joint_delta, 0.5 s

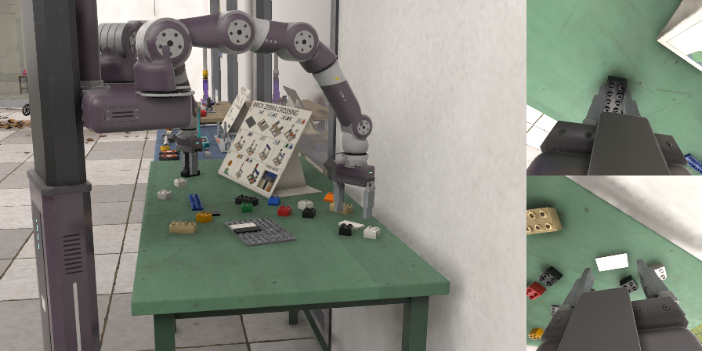R joints 5 82 4 62 0 33 -24, 551 -231 45, -1 0 -100, 32 -95 0, 80. L joints 47 84 13 46 1 37 -32, 405 557 20, 1 0 -100, 27 -96 0, 31. Torso joints 793. Base. Camera -386 -1476 480, 46 86 -22, 88 -47 0

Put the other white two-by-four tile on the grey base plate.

R493554496452495495512500 L500501499499500501500470 B500500500
